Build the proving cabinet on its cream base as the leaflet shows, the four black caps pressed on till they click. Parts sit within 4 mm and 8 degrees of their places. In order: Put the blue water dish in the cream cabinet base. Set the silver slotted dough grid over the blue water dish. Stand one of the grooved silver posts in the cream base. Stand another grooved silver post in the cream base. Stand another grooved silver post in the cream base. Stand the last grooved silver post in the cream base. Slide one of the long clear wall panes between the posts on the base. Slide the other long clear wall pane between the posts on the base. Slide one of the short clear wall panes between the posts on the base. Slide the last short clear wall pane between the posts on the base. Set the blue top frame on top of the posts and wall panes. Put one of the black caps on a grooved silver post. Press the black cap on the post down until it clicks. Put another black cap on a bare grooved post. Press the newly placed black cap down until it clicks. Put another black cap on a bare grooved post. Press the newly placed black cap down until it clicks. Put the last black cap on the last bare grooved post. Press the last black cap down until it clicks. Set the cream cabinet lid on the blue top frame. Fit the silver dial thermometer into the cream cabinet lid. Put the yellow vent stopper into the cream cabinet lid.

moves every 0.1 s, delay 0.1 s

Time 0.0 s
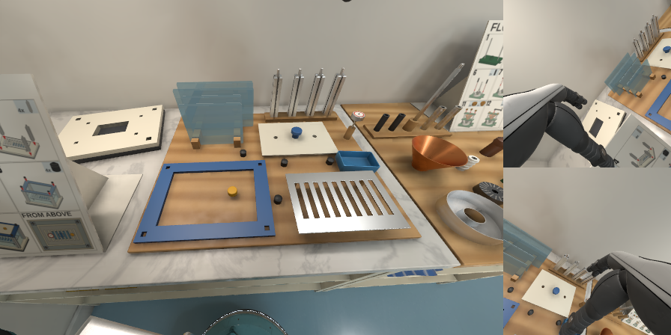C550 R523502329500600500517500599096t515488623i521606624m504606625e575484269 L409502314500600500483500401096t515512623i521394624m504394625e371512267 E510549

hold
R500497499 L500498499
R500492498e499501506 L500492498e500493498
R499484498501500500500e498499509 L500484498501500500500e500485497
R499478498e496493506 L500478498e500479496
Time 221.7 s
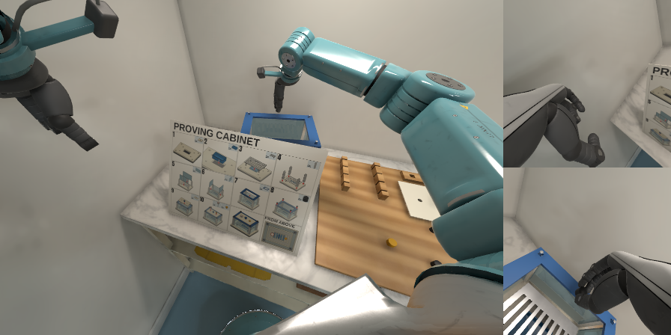C546 R521571403500600501505499600010t515533624i523559625m507559625e575534327 L430540308500600500584500446030t516484607i516422607m506456574e396491248 E478546

B498494542
B498495533
B498496524
B499498514
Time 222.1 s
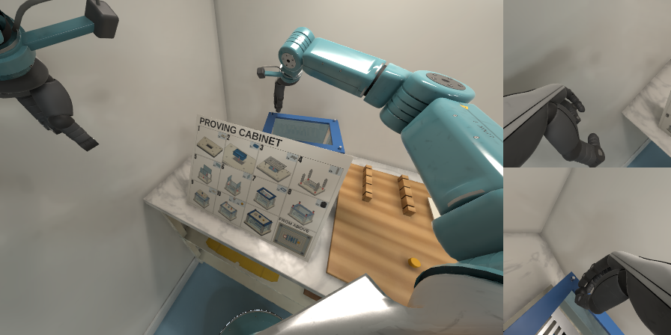C546 R521571403500600501505499600010t515533624i523559625m507559625e574534328 L430540308501600500584500446030t516484607i516422607m506456574e396491247 E478546

hold
hold
hold
hold
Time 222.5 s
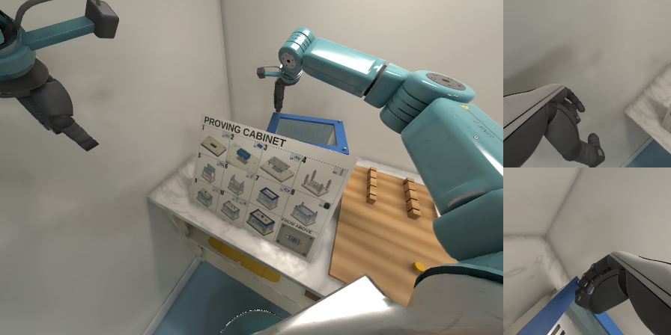C546 R521571403500600501505499600010t515533624i523559625m507559625e573534329 L430540308500600500584500446030t516484607i516422607m506456574e396491246 E478546

hold
hold
R500495507500498500500t502510497i500496499
R500490515500496500500
R500490521500494500500
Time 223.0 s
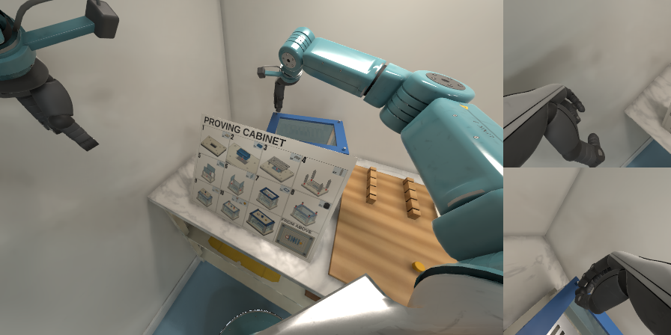C546 R521570404500600501504499600010t516533624i524559625m507559625e573534329 L430540308500600500584500446030t516484607i516422607m506456574e395491246 E478546

R499495523500493500500
R500506516500495500500
R500516507500498500500
R500518502
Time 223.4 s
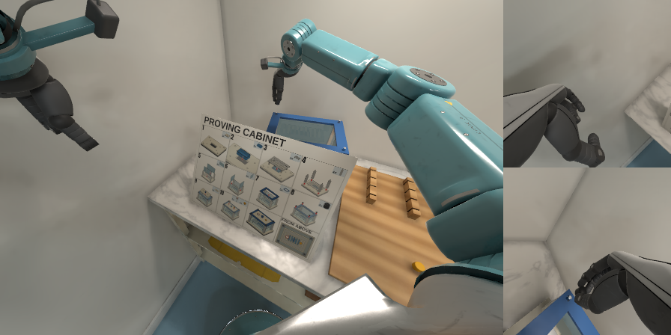C546 R521569412500600500495500600010t516534624i524559625m507559625e566533330 L430540308500600500584500446030t516484607i516422607m506456574e396491246 E478546

R500514500
R500508500
Rt500509498
hold
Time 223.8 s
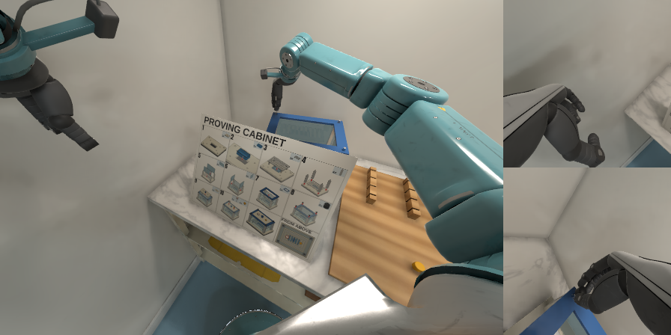C546 R521575413500600500495500600010t516534624i524559625m507559625e566536330 L430540308500600500584500446030t516484607i516422607m506456574e396491246 E478546

hold
R501501500
R501503500
R501504500
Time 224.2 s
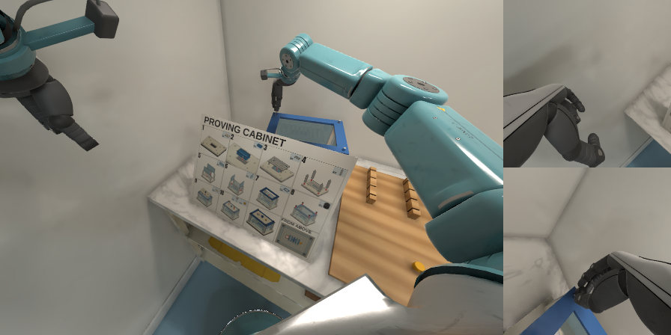C546 R521575413500600500495500600010t516534624i524559625m507559625e566536330 L430540308500600500584500446030t516484607i516422607m506456574e396491246 E478546

R501505500
R500506500
R500506500
R500506500
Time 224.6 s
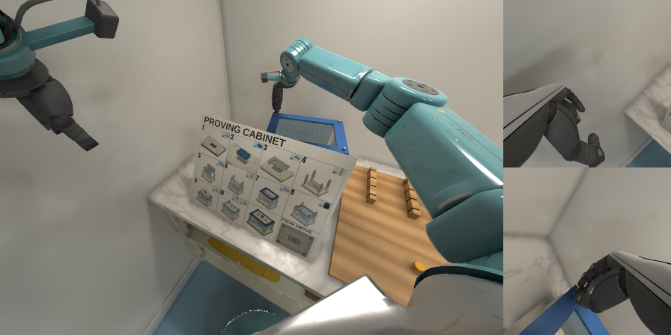C546 R521577413500600500495500600010t516534624i524559625m507559625e567537330 L430540308500600500584500446030t516484607i516422607m506456574e395491246 E478546

R500500500
hold
hold
hold
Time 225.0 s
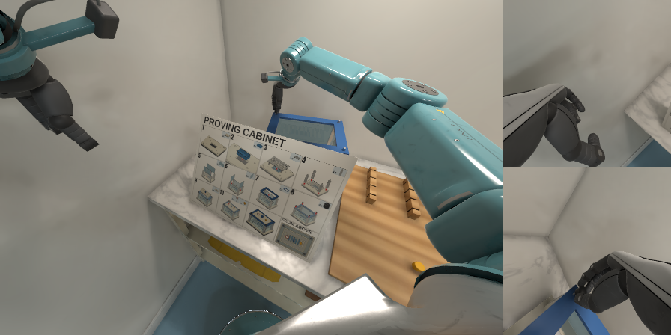C546 R521577413500600500495500600010t516534624i524559625m507559625e567537330 L430540308500600500584500446030t516484607i516422607m506456574e395491246 E478546

hold
hold
hold
R499499499
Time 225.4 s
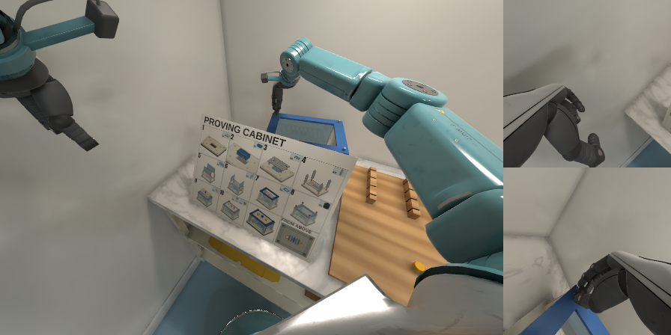C546 R521577413500600500495500600010t516534624i524559625m507559625e567537330 L430540308500600500584500446030t516484607i516422607m506456574e395491246 E478546

R499498498
hold
hold
R500502500
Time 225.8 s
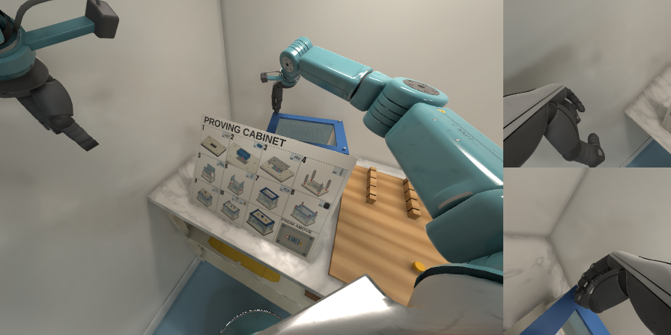C546 R521577412500600500495500600010t516534624i524559625m507559625e567537330 L430540308500600500584500446030t516484607i516422607m506456574e396491246 E478546

R500504500
R500505500
R500505500
hold
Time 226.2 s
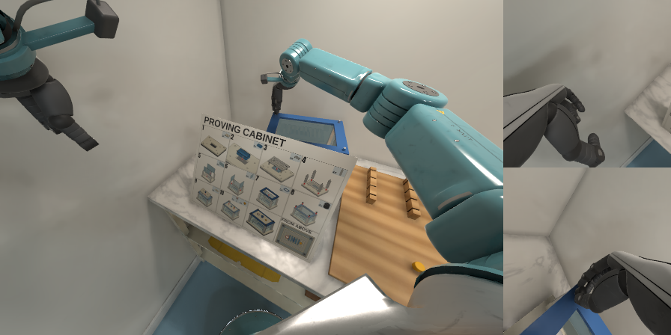C546 R521578412500600500495500600010t516534624i524559625m507559625e567538330 L430540308500600500584500446030t516484607i516422607m506456574e395491246 E478546

hold
hold
Rt500506498i499497499m500497499
Rt500502500i500499500m500499500
Rt500499500i500501500m500501500
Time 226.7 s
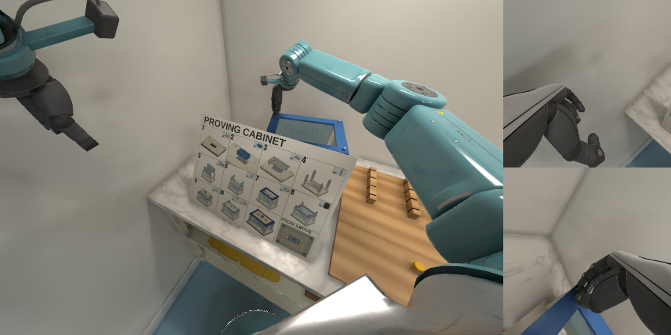C546 R521579412500600500495500600010t516534624i524559625m507559625e567538330 L430540308500600500584500446030t516484607i516422607m506456574e395491246 E478546

Rt500499500i500501500m500501500
Rt500498500i500502500m500502500
Rt500498500i500503500m500503500
Rt500494500i500506500m500507500
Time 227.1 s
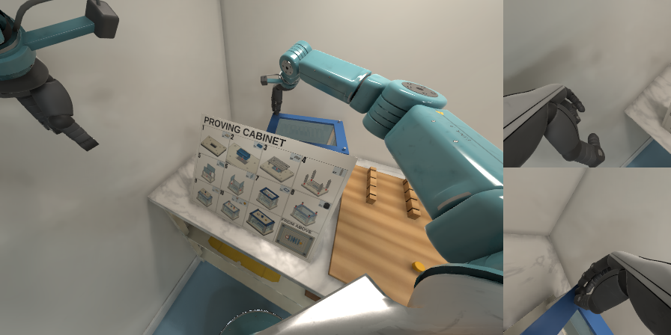C546 R521579412500600500495500600014t516531625i525561625m507561625e567538330 L430540308500600500584500446030t516484607i516422607m506456574e395491246 E478546

Rt500494500i500507500m500508500
hold
Ri499503500
hold
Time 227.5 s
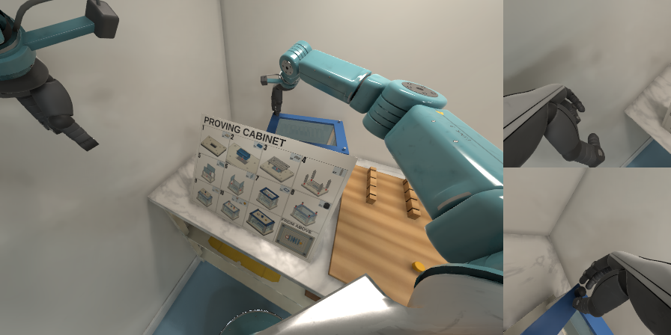C546 R521579412500600500495500600028t516526625i525568625m507569625e567538330 L430540308500600500584500446030t516484607i516422607m506456574e395491246 E478546

Rt499499500
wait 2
R500499501
R500496501
R500493500
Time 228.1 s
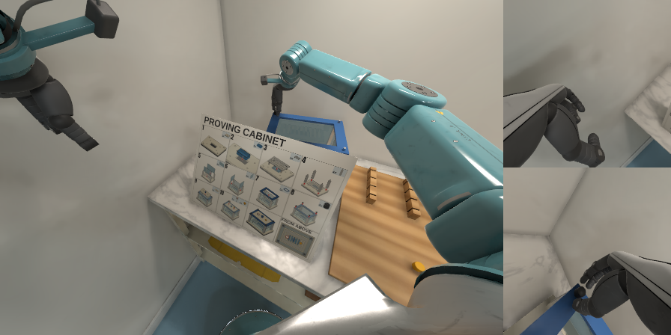C546 R521578412500600500495500600030t515524625i524569625m507569625e567538330 L430540308500600500584500446030t516484607i516422607m506456574e395491246 E478546

R500491501
R500491504
R500493509
R500496513
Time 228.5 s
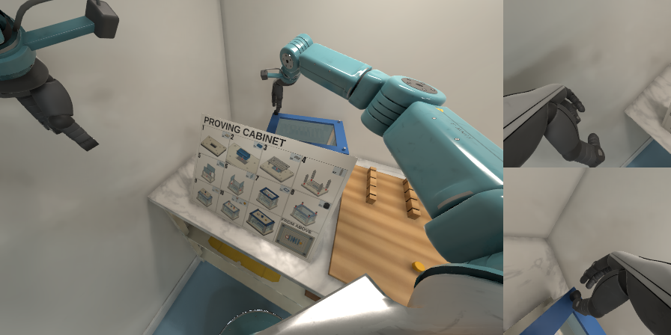C546 R521575414500600500495500600030t515524625i524569625m507569625e566537330 L430540308500600500584500446030t516484607i516422607m506456574e395491246 E478546

R500499514
R500502511
R500504506
R500506502
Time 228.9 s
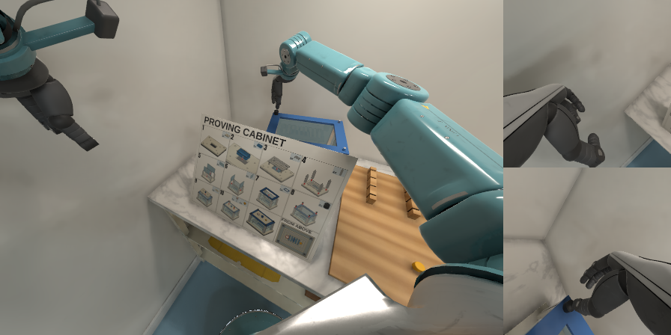C546 R521575418500600500495500600030t515524625i524569625m507569625e559536331 L430540308500600500584500446030t516484607i516422607m506456574e396491246 E478546

R500507500
R500508499
R501511499
R501513500t501499500
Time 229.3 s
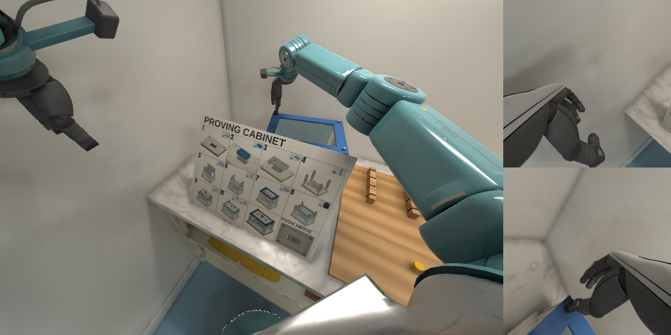C546 R521576419500600500495500600028t514526624i524569625m507569625e558537332 L430540308500600500584500446030t516484607i516422607m506456574e396491246 E478546

hold
R501512501t501497501
Rt501496501
hold
R501511501t501495502
R501507502
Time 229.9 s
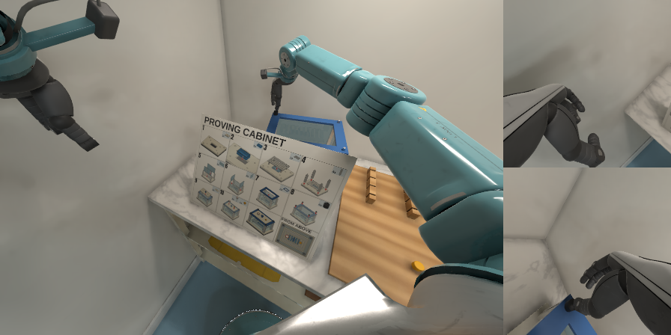C546 R521576419499600500495500600028t515526623i524569625m507569625e558537332 L430540308500600500584500446030t516484607i516422607m506456574e395492247 E478546

R501503502t501495502
R501499502t501495501
R501494501t501495501i500501500m500501500
R500483500
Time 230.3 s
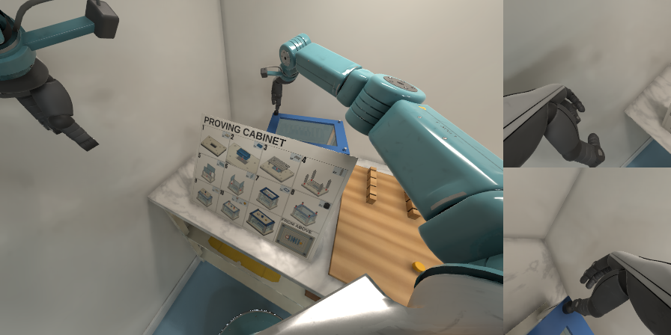C546 R521575419500600499495501600032t516522625i524569625m507569625e558536331 L430540308500600500584500446030t516484607i516422607m506456574e396491246 E478546

R500474497501498500500t499501499
R501477491500491500500t499503499
R503485486500485500500
R504495483500483500500e530500496
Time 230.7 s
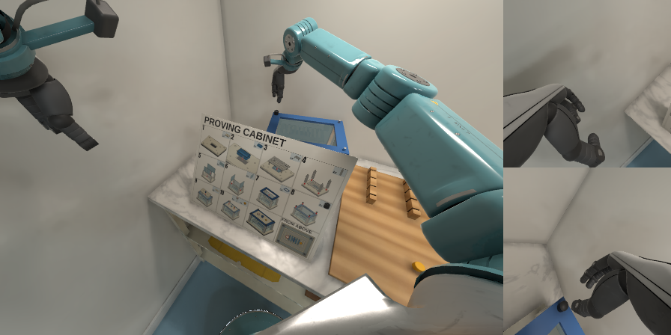C546 R521567416500600500486500599033t515522625i524570625m507570625e560533331 L430540308500600500584500446030t516484607i516422607m506456574e396491246 E478546

R504502481500482500500
R503504480500481500500
R503506481499481500500
R503506482499482500500
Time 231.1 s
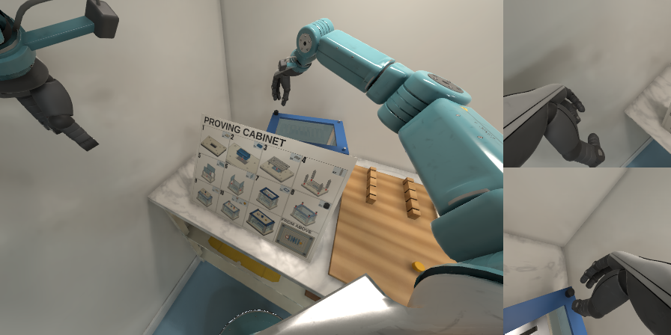C546 R523567408500600501460499592032t515523625i524570625m507570625e573535329 L430540308500600500584500446030t516484607i516422607m506456574e395491246 E478546

R503506482499483501500
R503505484500484501500
R503505486500487500500
R502504489499490500500
